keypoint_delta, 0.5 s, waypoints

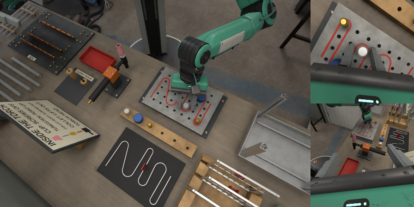R -388 324 436, 86 46 -22, -12 -22 -97, 110. L 57 599 243, -7 91 -41, -98 0 18, 36. Camera 1454, -8 92 39, 100 9 0

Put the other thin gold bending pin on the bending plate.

R500500500500500500500500500 L490461494494500502503500499
